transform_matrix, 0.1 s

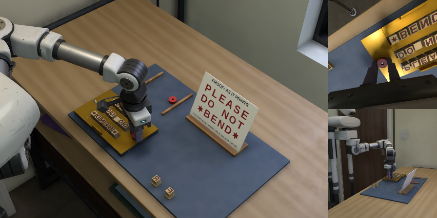R 606 -60 44, 0 0 -100, 45 89 0, 24. Base. Camera -46 -636 1036, 56 41 -72, 59 -81 0
matrix: -0.891 0.454 -0.002 0.606 0.454 0.891 -0.002 -0.060 0.001 -0.002 -1.000 0.044; gripper: 0.024
base: 0.000 0.000 0.000

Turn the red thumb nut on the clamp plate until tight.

matrix: -0.552 0.834 -0.002 0.606 0.834 0.552 0.000 -0.060 0.001 -0.002 -1.000 0.043; gripper: 0.039
